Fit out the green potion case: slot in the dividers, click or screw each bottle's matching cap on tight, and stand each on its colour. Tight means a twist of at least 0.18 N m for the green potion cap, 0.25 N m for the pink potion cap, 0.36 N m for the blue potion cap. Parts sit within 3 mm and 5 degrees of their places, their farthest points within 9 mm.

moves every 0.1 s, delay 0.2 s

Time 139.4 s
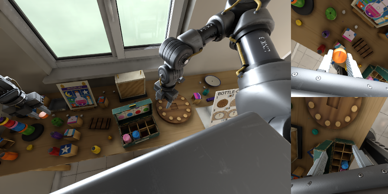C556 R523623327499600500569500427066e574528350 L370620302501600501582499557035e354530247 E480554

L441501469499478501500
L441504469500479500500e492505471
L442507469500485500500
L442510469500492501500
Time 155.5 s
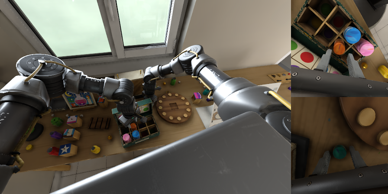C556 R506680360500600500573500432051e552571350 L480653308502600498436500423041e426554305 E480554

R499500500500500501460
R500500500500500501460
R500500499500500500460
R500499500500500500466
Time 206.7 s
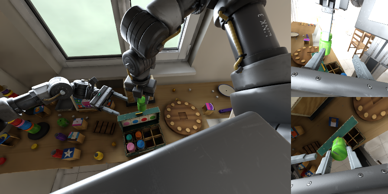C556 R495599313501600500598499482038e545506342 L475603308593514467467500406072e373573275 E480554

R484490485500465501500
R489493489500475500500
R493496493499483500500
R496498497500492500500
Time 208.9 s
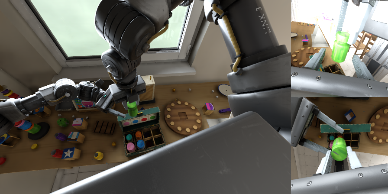C556 R486594305501600500588500547038e534501336 L483604306593514467466500406072e377577277 E480554

L513502495
L507501497
hold
R500500500
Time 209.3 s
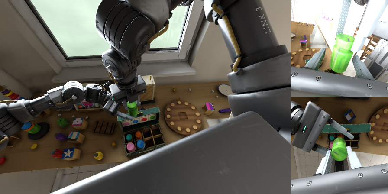C556 R486594305501600500588500547038e534501336 L491605304593513467466499406072e380580278 E480554

L500500500500500500460
L500500500500500500460
L500500500500500500460
hold
L500499500500500500460
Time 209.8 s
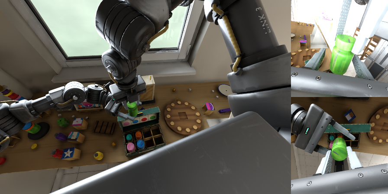C556 R486594305501600500588500547038e534501336 L492605303593513467467499406065e380580279 E480554

L500499500500500500460
L500499500500500500490
L500500501500500500490
L500500501500500500490
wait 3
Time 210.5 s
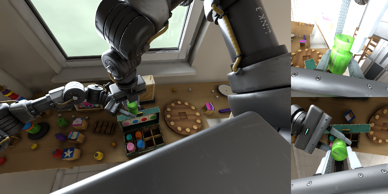C556 R486594305501600500588499547038e534501336 L492605303593513466466499406041e380580279 E480554

hold
R500500499499510500500
R500500499499521500500
R499500499500537500500
R499500499500549500500e499500500
R499500499500555500500
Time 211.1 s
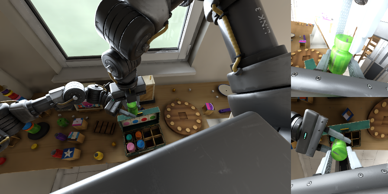C556 R486594305501600500596499529038e534501336 L492605303593513466466499406041e380580279 E480554

R499500499500556500500
R499500499500557500500
R499500500500558500500e501502501
R499500500500557500500
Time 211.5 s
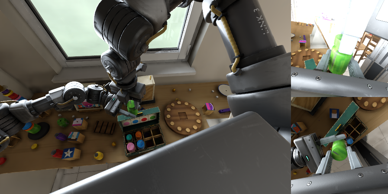C556 R486594305501600500590499456038e533502336 L492605303593513466466499406041e380580279 E480554

R499500500500557500500
R499500499500557500500
R500500500500557500500e501501501
R500500500500558500500
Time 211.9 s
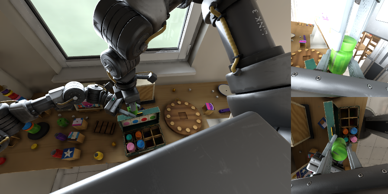C556 R486594305502600499532499405038e534503336 L491605303593513466466499406041e380580279 E480554

R500500500500558500500
R500500500500557500500
R500500500500557499500e501501501
R500500500500556499500
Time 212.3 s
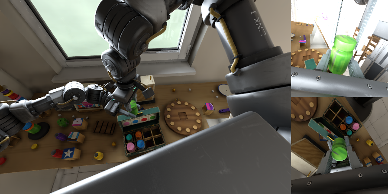C556 R486595305501600499455499411038e534504337 L492605303593513466466499406041e380580279 E480554

R500500500500556499500
R500500499501557499500 L501500499501500500500
R501500500501557499500
R501500500500557500500e502501501
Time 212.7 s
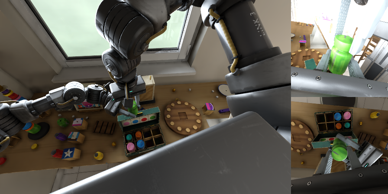C556 R486595306501600498405500469038e534505338 L492605303593513466466499406041e380580279 E480554

R500500500500557500500
R500500500500557500500
R500500499500557499500
R500500499500556500500e501500500
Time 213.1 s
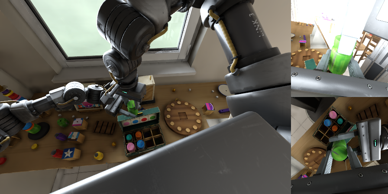C556 R486595305500600499411501546038e534505338 L492605303593513466466499406041e380580279 E480554

R500500499500556500500
R500500499500557500500
R500500499499555500500
R500500499499545500500
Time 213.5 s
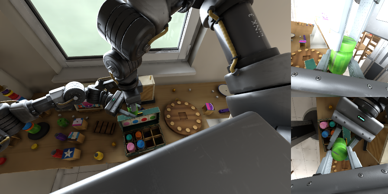C556 R486595305500600500469500595038e534506338 L492605303593513466466499406041e381580279 E480554

R500500500499532500500e501499499
R500500500499518500500
hold
hold
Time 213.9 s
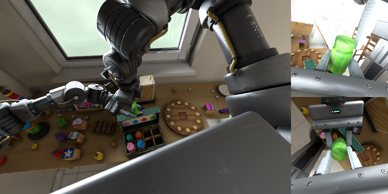C556 R486595305501600499524501597038e534506339 L492605303593513465465499406041e381580279 E480554

hold
L501500501500498499522
hold
hold
R500500499500501501500
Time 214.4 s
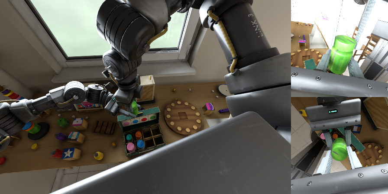C556 R486595305501600499526501597038e534506338 L492605303593513466465499406041e381580279 E480554

hold
hold
L495499502
L486497505
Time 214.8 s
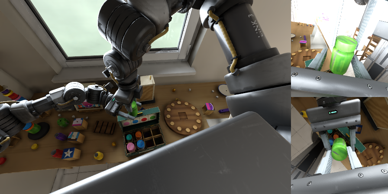C556 R486595305499600499528501596038e535506339 L492605303593513467467499406063e380581278 E480554

L473496510
L462495514
L460495515
L465494513
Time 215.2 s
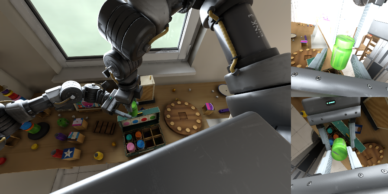C556 R486595305499600499527501596038e534506339 L484604306594513467467500406063e376577276 E480554

L478490508
L490482504
L498476501
L500476500
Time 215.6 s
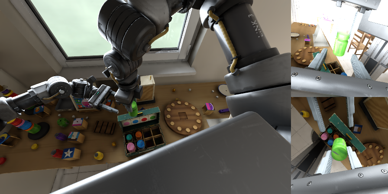C556 R486595305500600499527501596038e535506339 L472601310594513467467500406063e372572274 E480554

L500482499
hold
hold
hold
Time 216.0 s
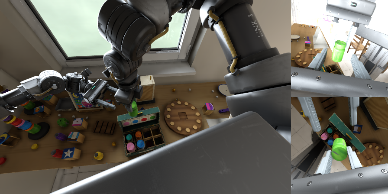C556 R486595305500600499527501596038e534506339 L472593310594513467467500406063e371569274 E480554

hold
L501500500
hold
L502500500
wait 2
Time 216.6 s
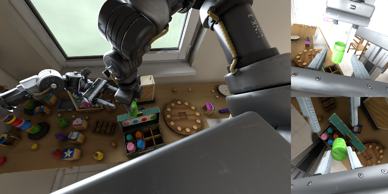C556 R486595305500600499527501596038e535506339 L472592310594513467467500406063e371569274 E480554

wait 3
B500500499
B500500498
B500500497
B500500496
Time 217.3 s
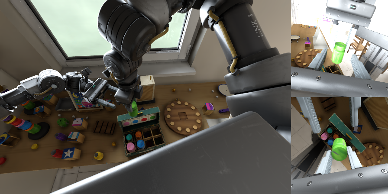C556 R486595305500600499527501596038e535506339 L472592310594513467467500406063e371569274 E480554

B500500496
B500500495
B500500495
B500500494
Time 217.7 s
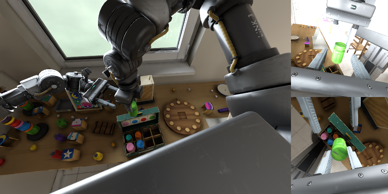C556 R486595305500600499527501596038e535506339 L472592310594513467467500406063e371569274 E480554

B500500494
B500500493
B500500493
B500500492
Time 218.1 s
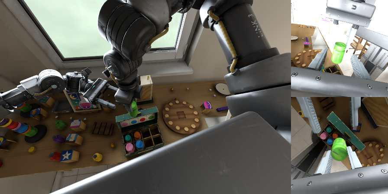C556 R486595305500600499527501596038e535506339 L472592310594513467467500406063e371569274 E480554

B500500492
B500500492
B500500492
B500500491
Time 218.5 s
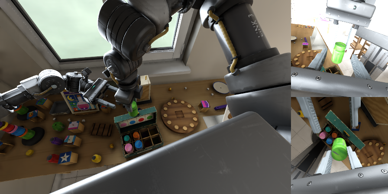C556 R486595305500600499527501596038e535506339 L472592310594513467467500406063e371569274 E480554

B500500491
B500500491
B500500491
B500500491
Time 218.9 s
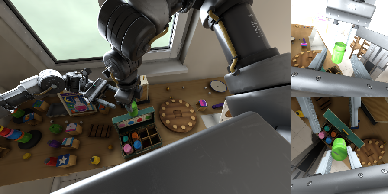C556 R486595305500600499527501596038e535506339 L472592310594513467467500406063e371569274 E480554

B500500492
B500500492
B500500492
B500500492
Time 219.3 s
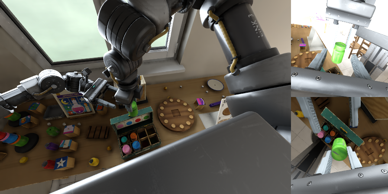C556 R486595305500600499527501596038e535506339 L472592310594513467467500406063e371569274 E480554

B500500492
B500500492
B500500493
B500500494
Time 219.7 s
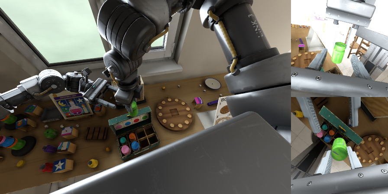C556 R486595305500600499527501596038e535506339 L472592310594513467467500406063e371569274 E480554

B500500494
B500500495
B500500495
B500500496
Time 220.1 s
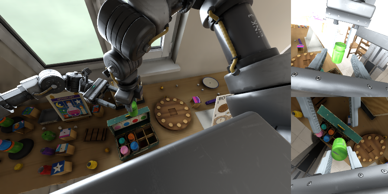C556 R486595305500600499527501596038e535506339 L472592310594513467467500406063e371569274 E480554

B500500497
B500500498
B500500498
hold
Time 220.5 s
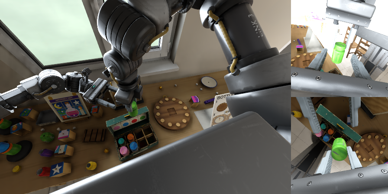C556 R486595305500600499527501596038e535506339 L472592310594513467467500406063e371569274 E480554

hold
B500500499
hold
B500500498
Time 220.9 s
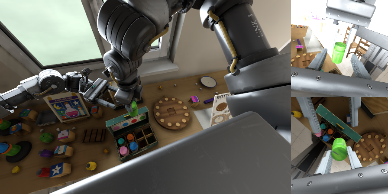C556 R486595305500600499527501596038e535506339 L472592310594513467467500406063e371569274 E480554

B500500498
B500500497
B500500496
B500500495
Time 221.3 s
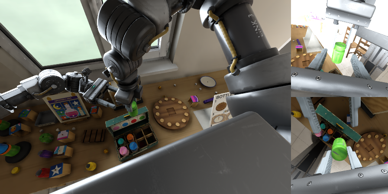C556 R486595305500600499527501596038e535506339 L472592310594513467467500406063e371569274 E480554

B500500495
B500500494
B500500494
B500500493
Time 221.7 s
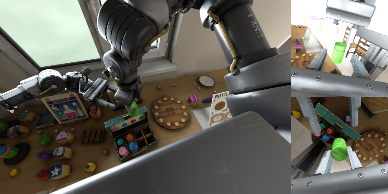C556 R486595305500600499527501596038e535506339 L472592310594513467467500406063e371569274 E480554

B500500493
B500500492
B500500492
B500500492
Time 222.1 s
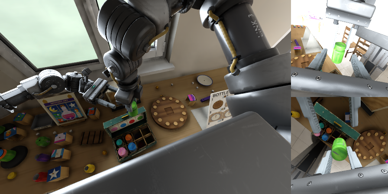C556 R486595305500600499527501596038e535506339 L472592310594513467467500406063e371569274 E480554

B500500492
B500500491
B500500491
B500500491
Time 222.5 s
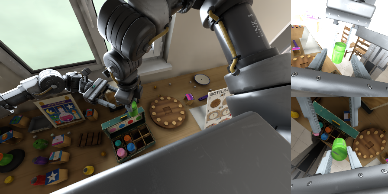C556 R486595305500600499527501596038e535506339 L472592310594513467467500406063e372569274 E480554

B500500491
B500500491
B500500492
B500500492
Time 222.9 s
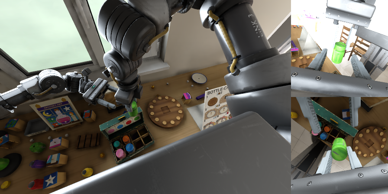C556 R486595305500600499527501596038e535506339 L472592310594513467467500406063e371569274 E480554

B500500492
B500500491
B500500492
B500500493
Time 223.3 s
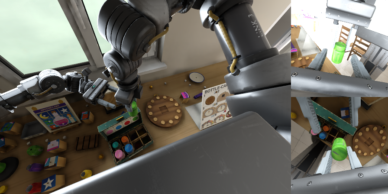C556 R486595305500600499527501596038e535506339 L472592310594513467467500406063e372569274 E480554

B500500493
B500500493
B500500494
B500500495
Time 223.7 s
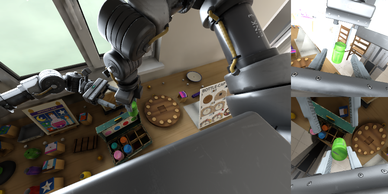C556 R486595305500600499527501596038e535506339 L472592310594513467467500406063e371569274 E480554

B500500495
B500500496
B500500497
B500500497
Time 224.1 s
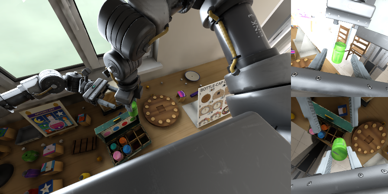C556 R486595305500600499527501596038e535506339 L472592310594513467467500406063e371569274 E480554

hold
B500500499
hold
hold
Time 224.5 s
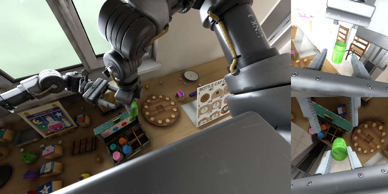C556 R486595305500600499527501596038e535506339 L472592310594513467467500406063e371569274 E480554

B500500499
B500500498
B500500497
B500500497
B500500496
